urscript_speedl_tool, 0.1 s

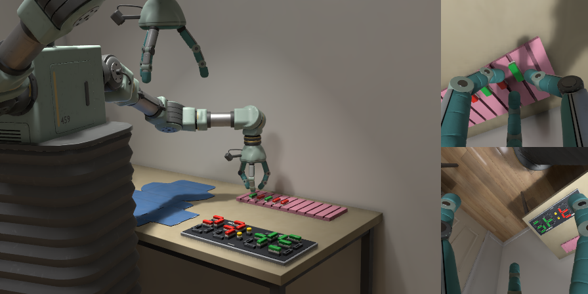R -118 83 1158, 0 100 0, 35 0 94, 142, tips 0 -82 147, 71 41 147, -71 41 147. L 98 534 1851, 0 100 0, -76 1 65, 31, tips 0 23 146, 20 -12 147, -20 -12 146. Base. Camera 590, -1 21 98, 100 3 0

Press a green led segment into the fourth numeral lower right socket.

speedl(in_tool([0.000, 0.000, 0.000, 0.00, 0.00, 0.00]), a=5) # right
rq_move(0) # right
set_thumb([0.000, 0.000, 0.000]) # right
set_index([0.000, 0.000, 0.000]) # right
set_middle([0.000, 0.000, 0.000]) # right
speedl(in_tool([0.000, 0.000, 0.000, 0.00, 0.00, 0.00]), a=5) # left
rq_move(200) # left
set_thumb([0.000, 0.000, 0.000]) # left
set_index([0.000, 0.000, 0.000]) # left
set_middle([0.000, 0.000, 0.000]) # left
set_base([0.000, 0.000, 0.00])
